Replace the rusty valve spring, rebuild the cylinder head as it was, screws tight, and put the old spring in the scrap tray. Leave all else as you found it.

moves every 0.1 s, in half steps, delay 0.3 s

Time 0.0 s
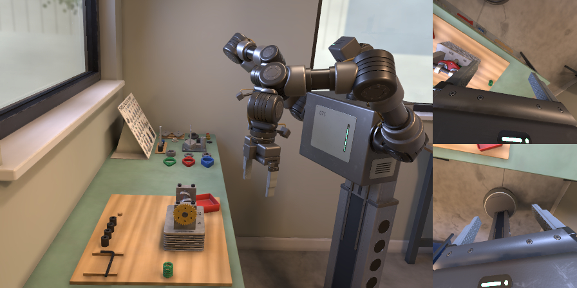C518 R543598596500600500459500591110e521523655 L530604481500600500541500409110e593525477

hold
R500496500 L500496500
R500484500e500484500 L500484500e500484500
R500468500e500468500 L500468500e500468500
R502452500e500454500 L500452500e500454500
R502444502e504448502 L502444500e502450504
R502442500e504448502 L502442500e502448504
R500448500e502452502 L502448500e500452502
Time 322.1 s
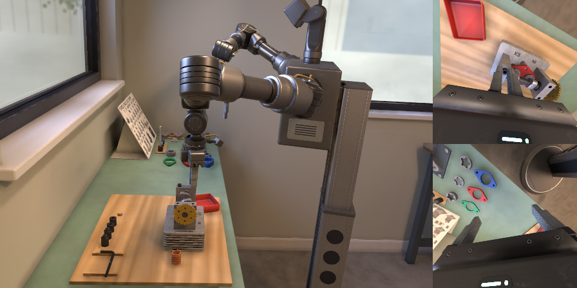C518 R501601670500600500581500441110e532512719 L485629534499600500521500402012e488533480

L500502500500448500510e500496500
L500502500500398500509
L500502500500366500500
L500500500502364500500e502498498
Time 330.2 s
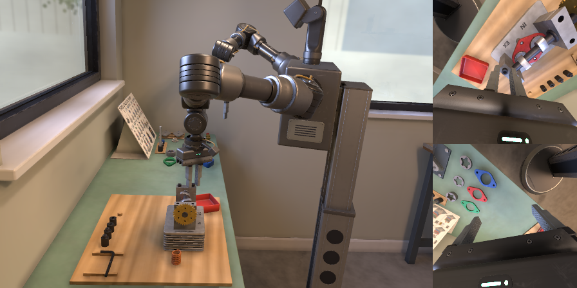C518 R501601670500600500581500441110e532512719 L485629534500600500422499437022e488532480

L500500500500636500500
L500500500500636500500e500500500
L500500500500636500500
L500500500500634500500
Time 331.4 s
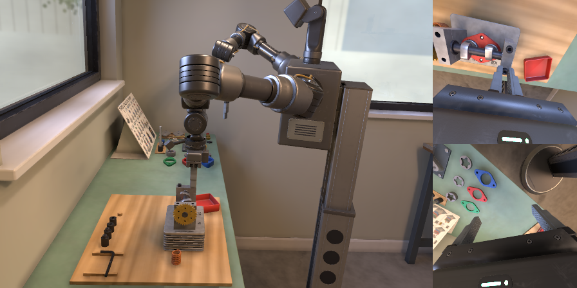C518 R501601670500600500581500441110e532512719 L485629534500600500510500599012e488533480

L500500500500634500500
L500500500498634500500e498502502
L500500500498634500500
L500500500498636500500e498498502
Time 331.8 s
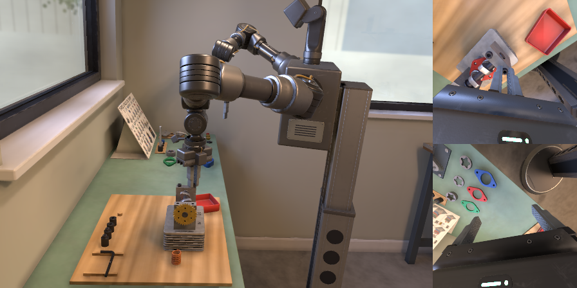C518 R501601670500600500581500441110e532512719 L485629534500600500584500554012e488533480

L500500500500634500500
L500500500500634498500e500498502
L500500500500634498500
L500500500500628500500
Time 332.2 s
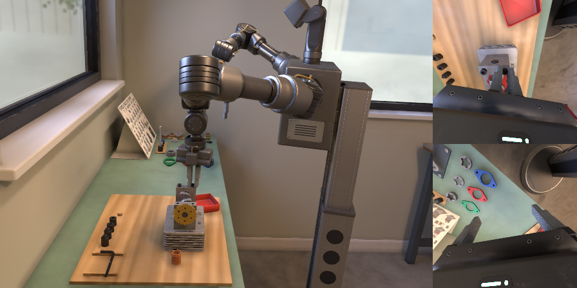C518 R501601670500600500581500441110e532512719 L485629534499600500595500467012e488533480

L500500500500584500500
L500500500500538500500
hold
hold
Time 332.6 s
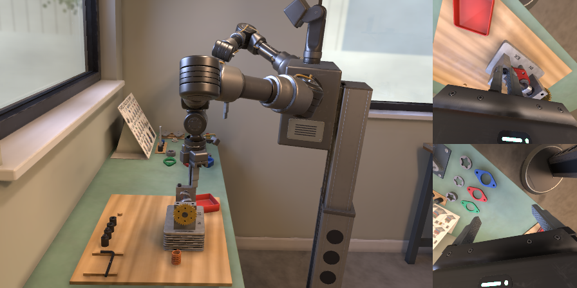C518 R501601670500600500581500441110e532512719 L485629534500600500535500406012e488533480

L500500500500450500510e500494504
L500500500500400500500
L500500500500368500500
L500500500500366500500e500498502
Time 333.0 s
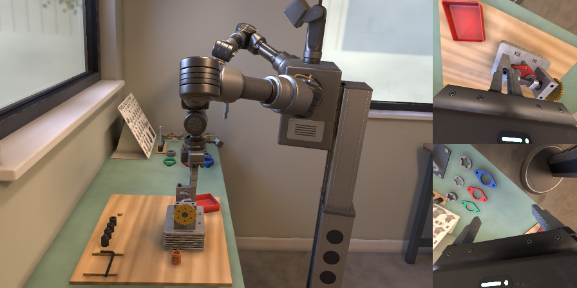C518 R501601670500600500581500441110e532512719 L485629534500600500519500402012e488534480

L500500500500366500500
L500500500500366500500
L500498500500366502500e500498502
L500500500500366502500
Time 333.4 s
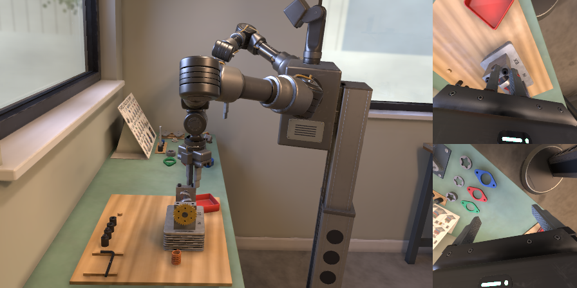C518 R501601670500600500581500441110e532512719 L485629534500600500581500441022e488533480

L500500500500366500500
L502500500502366500500e502498498
L500500500500364500500
L500500500500364500500
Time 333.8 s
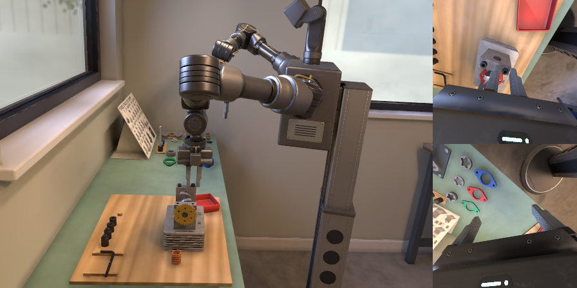C518 R501601670500600500581500441110e532512719 L485629534499600500597501526022e488533480

L500500500500364500500e500498500
L500500500500364500500
L500498500500366500500
L502500500500366500500e498498504
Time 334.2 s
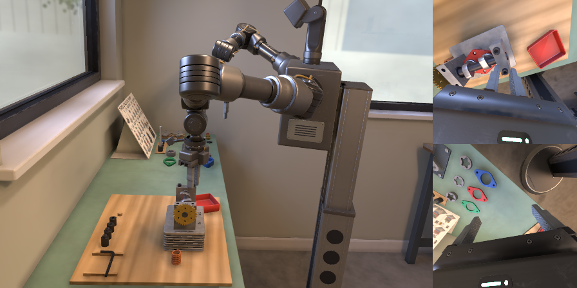C518 R501601670500600500581500441110e532512719 L485629534500600500540500592022e488533480

L502500500500366502500
L500500500500364502500
L500500500500366500500e500498502
L500500500500368500500
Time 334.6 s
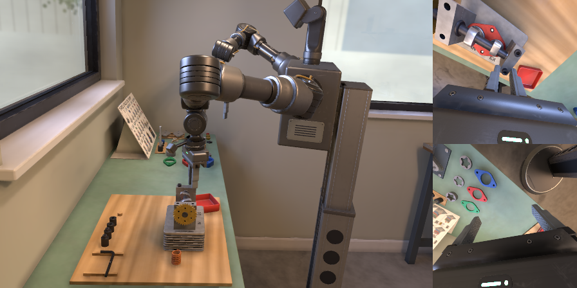C518 R501601670500600500581500441110e532512719 L485629534500600500453500589022e488533480

L500498500500366500500
L502500500500366500500e500498500
L500500500502364500500
L500500500502382500478
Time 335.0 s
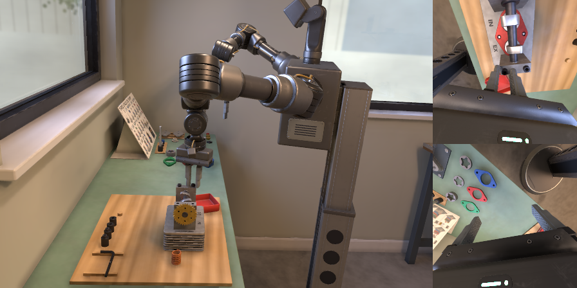C518 R501601670500600500581500441110e532512719 L485629534499600500402500519022e488532481

L500500500500464500500
L502500500500558500500e500496502
L500500500500620500500
L500500500500632500500
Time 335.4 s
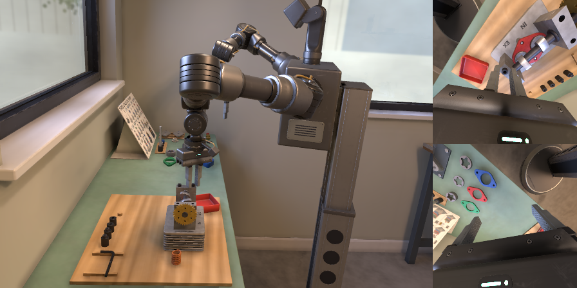C518 R501601670500600500581500441110e532512719 L485629534500600500422500437022e488533480

L500500500498634500500e498500500
L500500500498634500500
L500500500498636500500e498496502
L500500500500636500500
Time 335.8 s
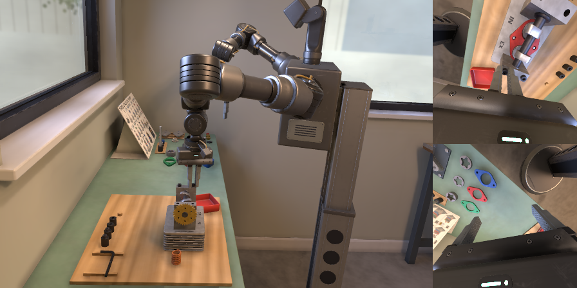C518 R501601670500600500581500441110e532512719 L485629534500600500401500488012e488533480

L500500500500634500500
L500500500500634500500e500498500
L500500500500634500500
L500500500500634500500
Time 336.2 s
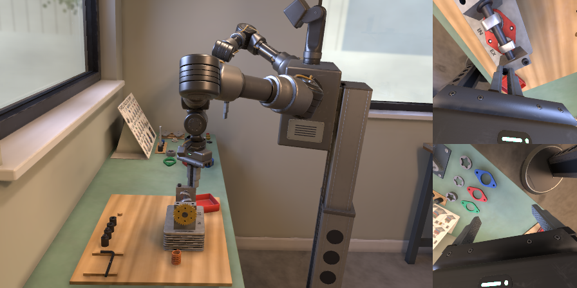C518 R501601670500600500581500441110e532512719 L485629534500600500429500570012e488533480

L500500500498634500500e498500504
L500500500498636500500
L500500500498636500500
L500500500500634500500e502500496
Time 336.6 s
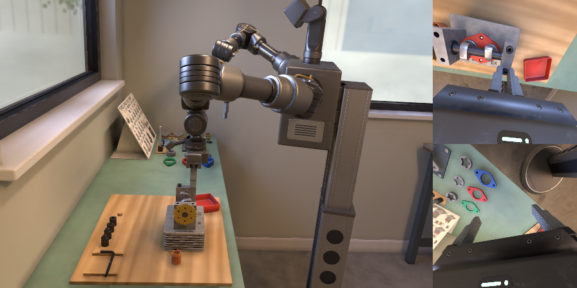C518 R501601670500600500581500441110e532512719 L485630534500600500510500600012e488533480

L500500500500634500500
L500500500500634500500
L500500500500634500500e500498500
L500500500500636498500
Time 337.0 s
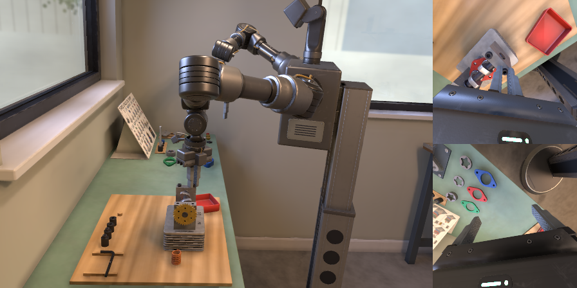C518 R501601670500600500581500441110e532512719 L485630534500600500584501554012e488533480

L500500500498636500500
L500500500498636500500
L500500500500634500500e502498498
L500500500500626498500
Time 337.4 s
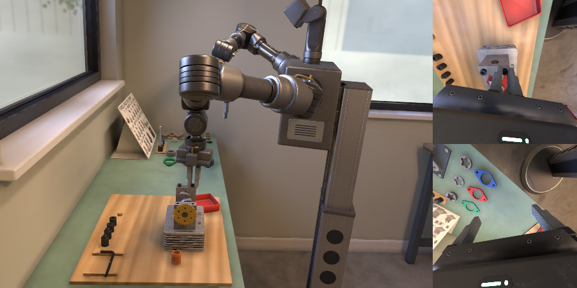C518 R501601670500600500581500441110e532512719 L485630534500600500595500468012e488533480

L500500500500584500500
L500500500500538500500
hold
hold
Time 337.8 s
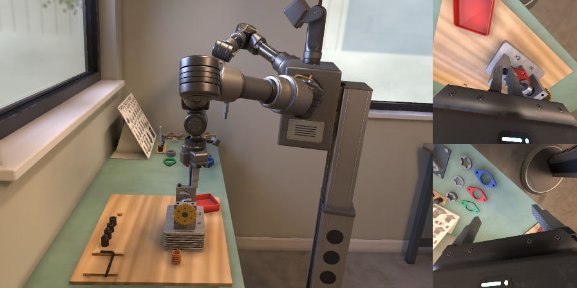C518 R501601670500600500581500441110e532512719 L485630534500600500535500406012e488533480

hold
L500498500500450500510
L500498500500400500509e500496500
L500498500500368500500
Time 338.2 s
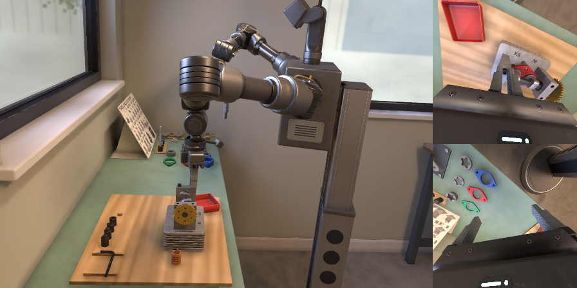C518 R501601670500600500581500441110e532512719 L485630534500600500519500402012e488534480

L500498500500364500500
L500498500500364500500e500496502
L500500500500366500500
L500500500500366500500
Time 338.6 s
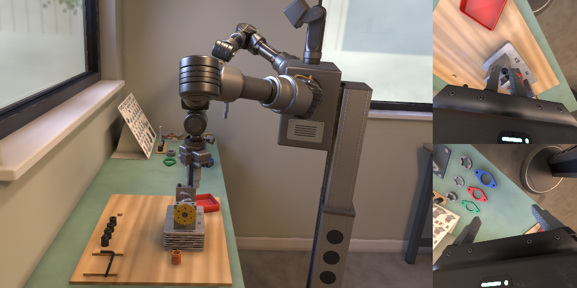C518 R501601670500600500581500441110e532512719 L485629534500600500573500432021e488533480

L500500500500366500500e500498500
L500498500500366502500
L500498500500366502500
L502498500500364500500e500498502
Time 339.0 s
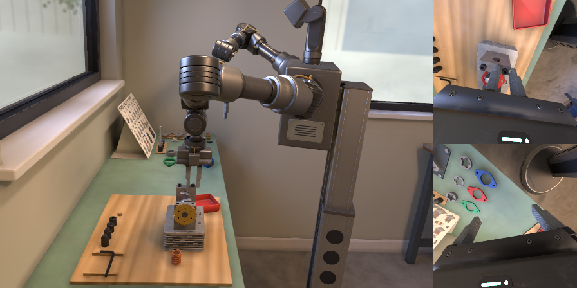C518 R501601670500600500581500441110e532512719 L485629534500600500599500515021e488533480

L502498500500364500500
L500498500500366500500
L500500500500366500500e500498502
L500500500500364500500
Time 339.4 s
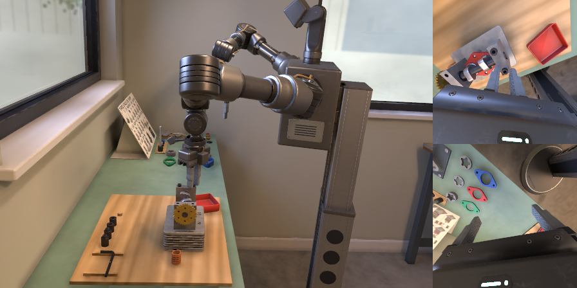C518 R501601670500600500581500441110e532512719 L485629534500600500550500587021e488533480

L500500500500364502500
L500500500500366502500e500498500
L500498500500366500500
L500498500500364500500
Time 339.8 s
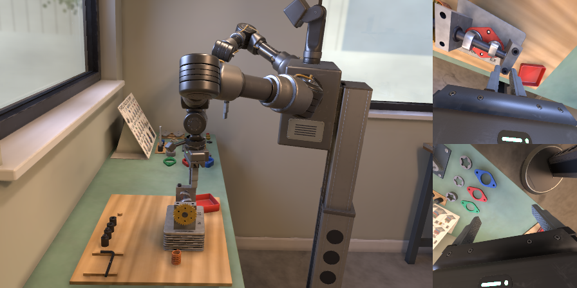C518 R501601670500600500581500441110e532512719 L485629534500600500463500593021e488532480

L502498500500364500500e500498500
L502500500500364500500
L500498500500366500500e500496502
L500500500500366500500
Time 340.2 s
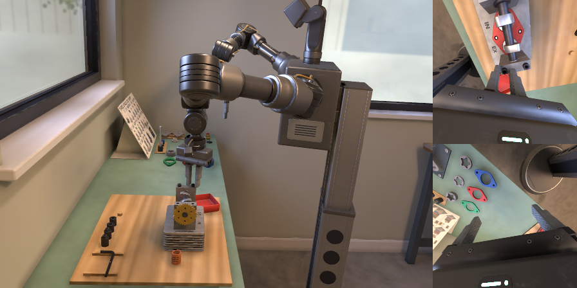C518 R501601670500600500581500441110e532512719 L485629534500600500404500530021e488532480

L500498500500382502479e500496500
L500500500500464500500
L500500500500558500500
L500500500500618500500e500498502
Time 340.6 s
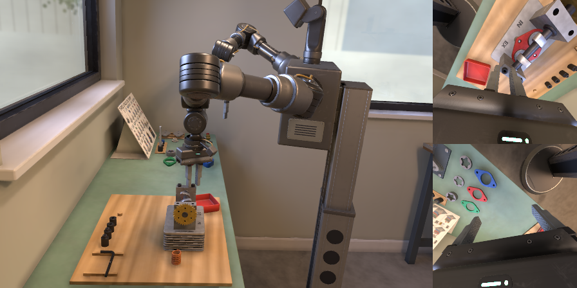C518 R501601670500600500581500441110e532512719 L485629534500600500417500444021e488532481

L500500500500634500500
L500500500500636500500
L500500500500636500500e502500498
L500500500500634500500
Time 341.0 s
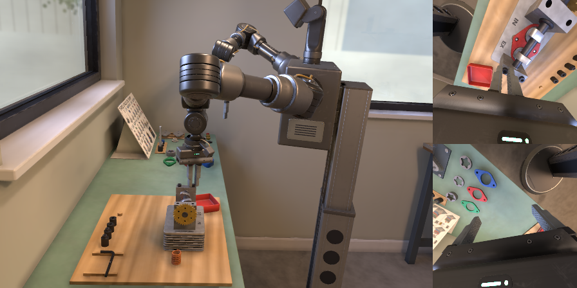C518 R501601670500600500581500441110e532512719 L485629534500600500403500476012e488532480

L500500500500634500500
L500500500500636500500e500500502
L500500500498634500500
L500498500498634500500
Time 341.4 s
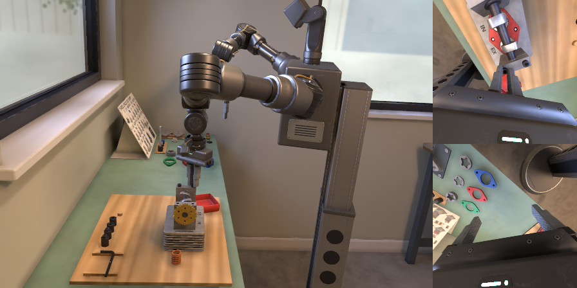C518 R501601670500600500581500441110e532512719 L485629534500600500421500562012e488532480

L500498500498634500500
L500498500500636498500e502498498
L500498500500634500500
L500498500500634500500
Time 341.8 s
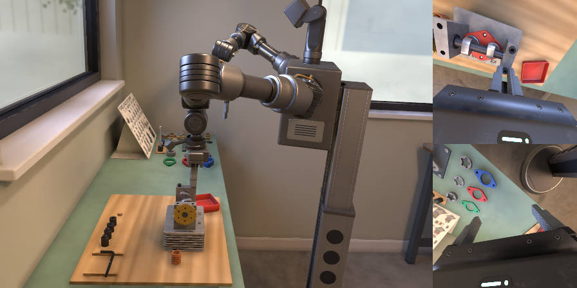C518 R501601670500600500581500441110e532512719 L485629534500600500499500600012e488532480

L500498500500634500500e500500500
L500498500500634500500
L500498500500634500500
L500498500500636500500e500498502
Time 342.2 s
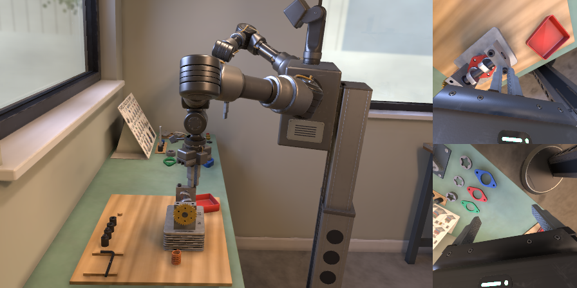C518 R501601670500600500581500441110e532512719 L485629534500600500578500563012e488533480

L500498500500636500500
L500498500500634500500
L500498500500634500500e502498498
L500498500498636500500
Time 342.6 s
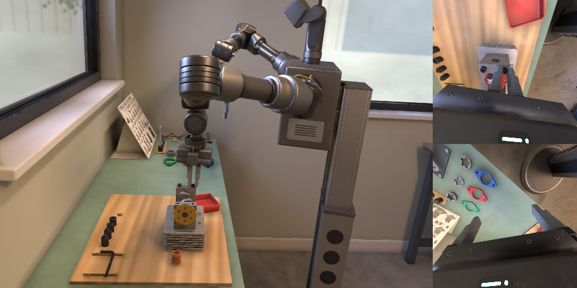C518 R501601670500600500581500441110e532512719 L485629534500600500598500478012e488533480

L500498500498626500500
L502498500500586500500
L502498500500538500500
hold
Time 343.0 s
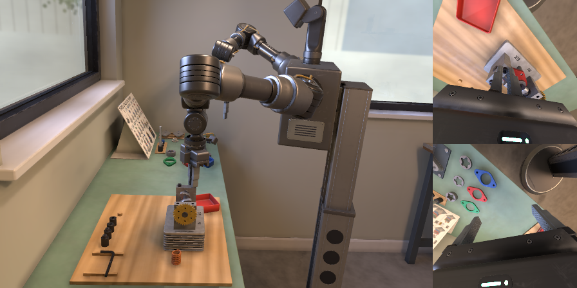C518 R501601670500600500581500441110e532512719 L485629534500600500544500410011e488533480

hold
hold
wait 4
L502498500500502500510
hold
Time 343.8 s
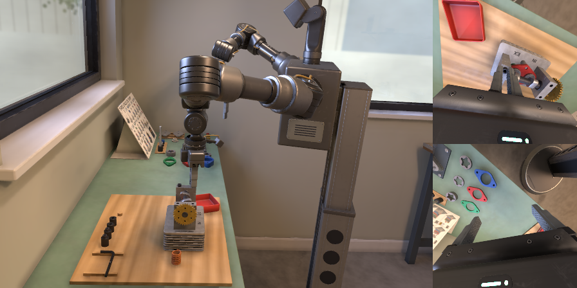C518 R501601670500600500581500441110e532512719 L485629534499600500520500402011e488533480

hold
hold
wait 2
L500500500500472500500
L500498500500426500500e500494502
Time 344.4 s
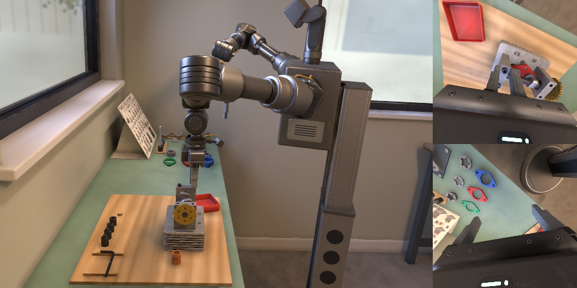C518 R501601670500600500581500441110e532512719 L485629534499600500519500402021e488533480

L500498500500386500500
L500500500500370500500
L500500500500366500500e500498500
L500500500500368500500
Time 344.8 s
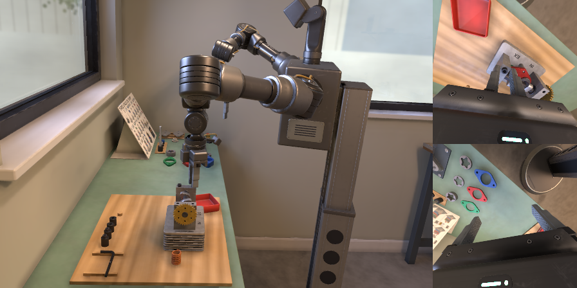C518 R501601670500600500581500441110e532512719 L485628534500600500547500412021e488533480

L500500500500366502500e500494498
L502500500500368502500
L502500500500420500479
L500498500500514500500
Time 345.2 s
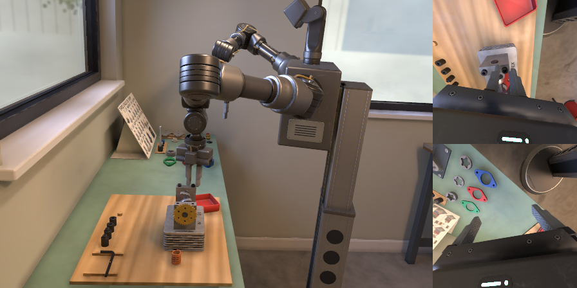C518 R501601670500600500581500441110e532512719 L485628534500600499598500480021e488532480

L500500500500594500500e500498498
L500500500500628500500
L502500500500634500500e500496500
L502500500500632500500
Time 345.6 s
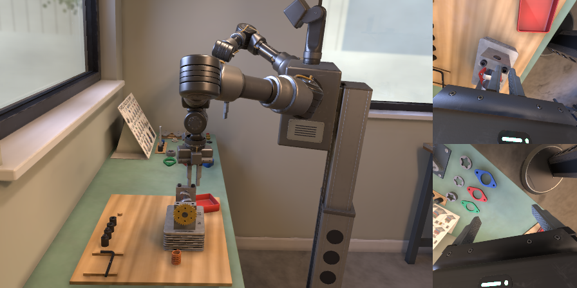C518 R501601670500600500581500441110e532512719 L485628534500600499599500510013e488533480

L502500500500634498500
L502500500500634498500e502500498
L500500498500608500500
L500500498500560500500
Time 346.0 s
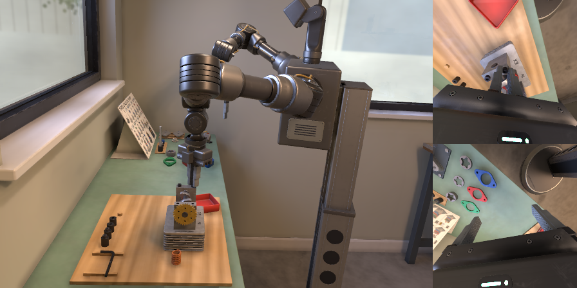C518 R501601670500600500581500441110e532512719 L485628534499600500571500430013e488532480

hold
hold
hold
L500500500500500500510
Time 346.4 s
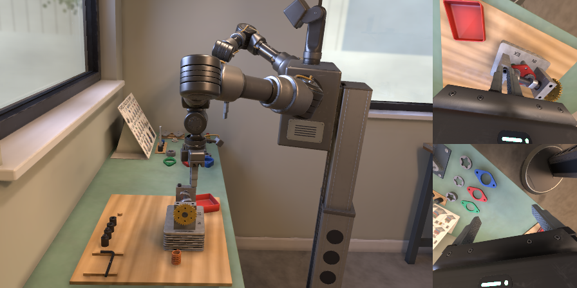C518 R501601670500600500581500441110e532512719 L485628534500600500520500402011e488533480

hold
hold
hold
L500498500
L500490500
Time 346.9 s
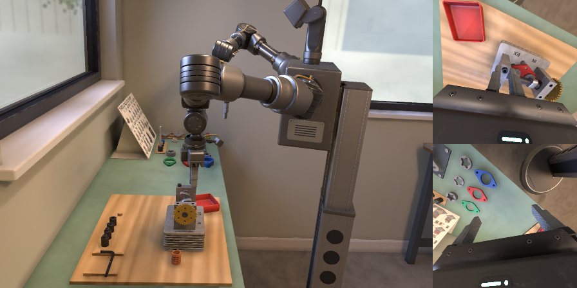C518 R501601670500600500581500441110e532512719 L485629534500600500519500402021e488533480

L496480498500496502500
L475474486500474502500
L448474471500448500500
L415488454500426500500
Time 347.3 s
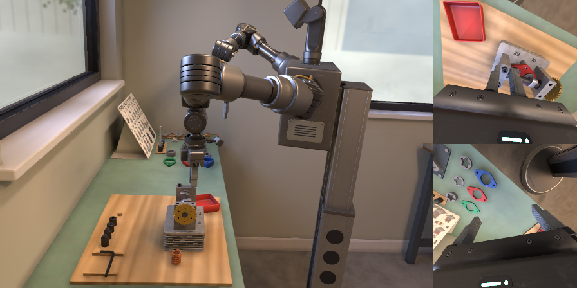C518 R501601670500600500581500441110e532512719 L485627534500600500519500402021e489532480

L393506443500416500500e511508481
L384532436500410500500e498520496
L384550436500408500500
L388562439500410502500
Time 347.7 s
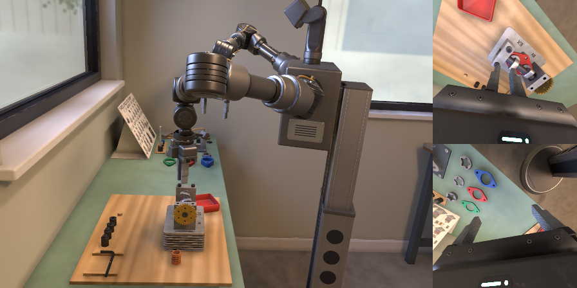C518 R501601670500600500581500441110e532512719 L473624528500600500553500415021e492531476

L390564441498410502500
L388566441498408502500
L390564441500410502500
L390564441500410502500
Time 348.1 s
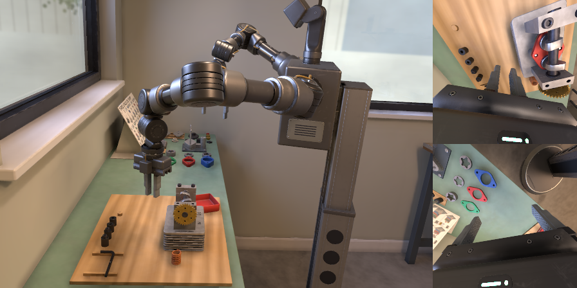C518 R501601670500600500581500441110e532512719 L451633516500600500592500461021e490536476

L395562445500414502500
L418558459498426502500
L446552472498444504500
L475540488498468502500
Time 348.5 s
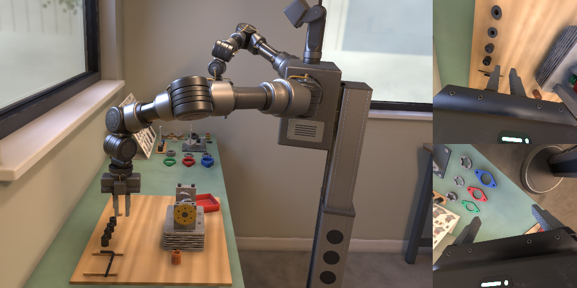C518 R501601670500600500581500441110e532512719 L430645504501600500598499520021e483547484

L490526495
L498512500500498502500
hold
hold
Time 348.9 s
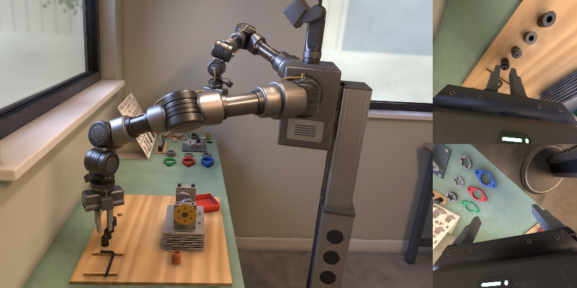C518 R500601670500600500581500441110e532512719 L421654499500600500586500551021e478558497

hold
hold
hold
hold
L502506500
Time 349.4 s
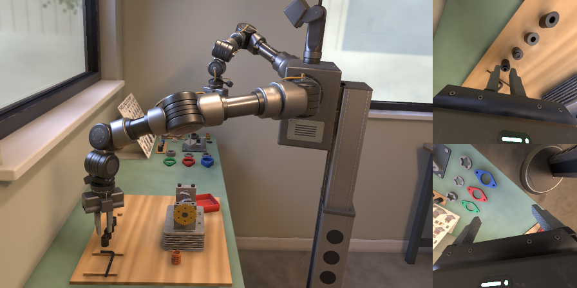C518 R501601670500600500581500441110e532512719 L421655499499600500586501551021e477560497

L502514500
L502518500
L500514500
L500510500
hold
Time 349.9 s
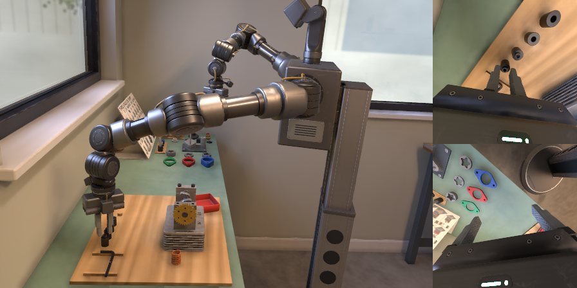C518 R501601670500600500581500441110e532512719 L421657499500600500586501551021e477560497

hold
L500500500
L500500500500500500479
hold
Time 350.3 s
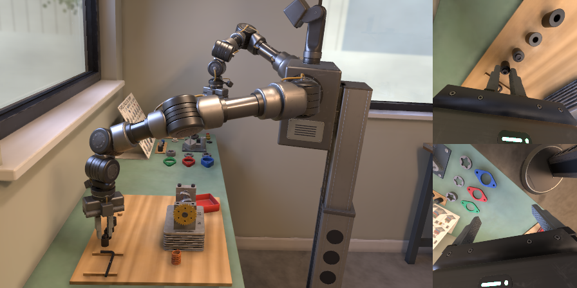C518 R501601670500600500581500441110e532512719 L421659499499600500586501551021e477562498

hold
hold
hold
hold
hold
